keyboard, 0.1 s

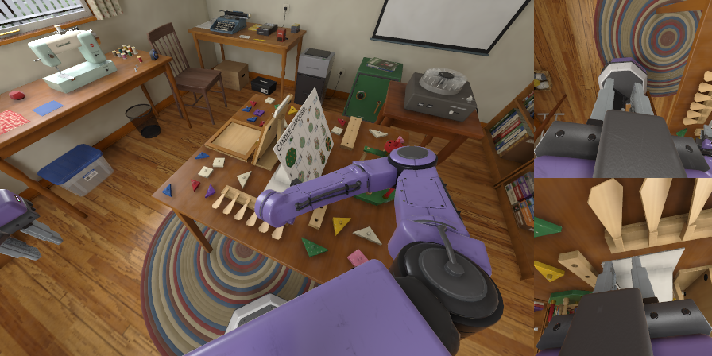R 61 593 318, 22 88 42, -89 0 46, 26. L -444 377 131, 0 100 0, 61 0 80, 27. Base. Camera 1428, 0 79 62, 100 0 0

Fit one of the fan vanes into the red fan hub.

R> f4
